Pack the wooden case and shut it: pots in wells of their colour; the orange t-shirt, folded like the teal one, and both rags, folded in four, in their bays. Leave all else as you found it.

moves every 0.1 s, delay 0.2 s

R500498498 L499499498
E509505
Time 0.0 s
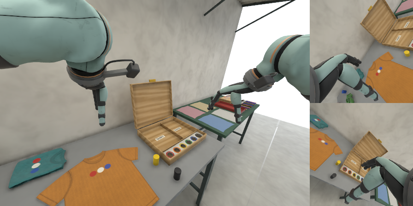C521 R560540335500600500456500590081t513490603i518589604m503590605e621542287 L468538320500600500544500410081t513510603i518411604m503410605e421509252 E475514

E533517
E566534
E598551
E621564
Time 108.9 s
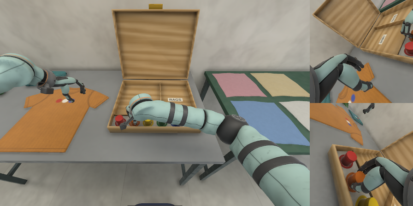C546 R476614329497600501447497585030t514516605i519557605m503558605e564580296 L418587340500600500465500406045t513489605i518432605m504432605e375549254 E500535

Rt500517497i498489497m501493498
Rt500506499i499496499m500498499
Rt500499500i500501500m500501500
Rt500499500m500502500
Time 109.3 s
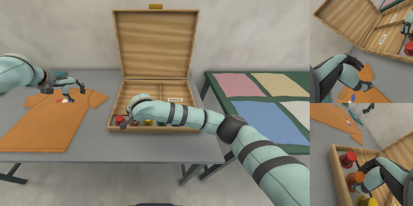C546 R476613329497600501447497585030t513515605i518557605m503558605e564580296 L418587340500600500465500406045t513489605i518432605m504432605e375549253 E500535

Rt500499500i501502500m500502500
Rt500498500i500502500m500502500
Rt500495500i500507500m500506500
Ri500508500m500507500
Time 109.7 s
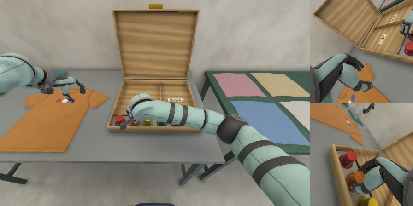C546 R476614329497600501447497585035t513513605i519560605m503561605e564580296 L418587340500600500465500406045t513489605i518432605m504432605e375549253 E500535

Rt500498500i499506500
Rt499501500m501503500
hold
hold
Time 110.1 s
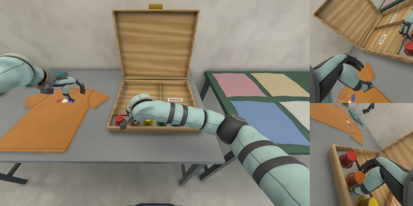C546 R476614329497600501447497585045t513510605i518567605m503568605e564580296 L418587340500600500465500406045t513489605i518432605m504432605e375549253 E500535

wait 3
R501497499
R501494499
R502488499
R502483499
R502481498
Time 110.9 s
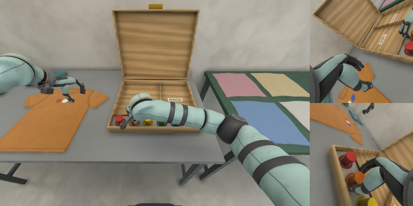C546 R476613329497600501447497585044t512511605i518567605m504568605e564580296 L418587340500600500465500406045t513489605i518432605m504432605e375549253 E500535

R505480499
R512482499
R519484498500501500500
R528488498
